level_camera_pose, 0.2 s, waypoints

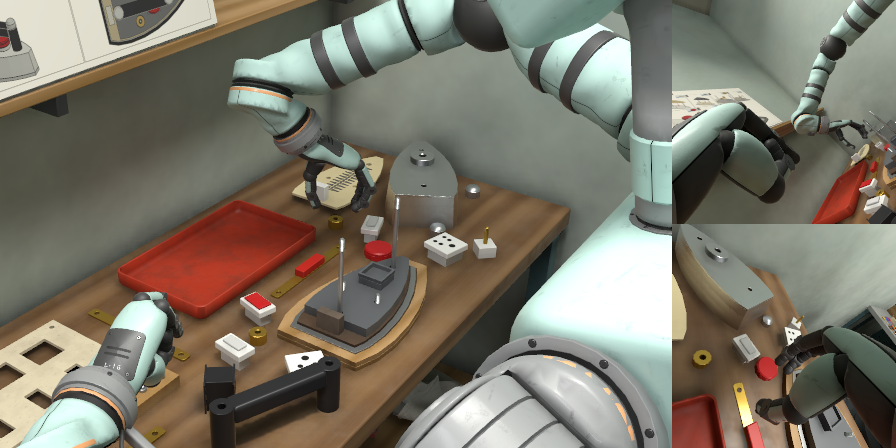R 14 564 1074, -2 99 14, 100 1 7, 40, tips 13 13 104, 20 66 105, 6 66 105. L -134 484 665, 18 53 83, -12 85 -51, 0, tips 18 -37 67, 15 -39 104, 5 -37 62. Base. Camera 650, 1 49 87, 100 -3 0
R504641519498599514600501507040t500500500i500500500m500500500 L466621416518553583488585449000t500500500i500500500m500500500 B500500500

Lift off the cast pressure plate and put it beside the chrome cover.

R505643508506599515592500461040i500501500 L467621416518553583488585448000i500499501
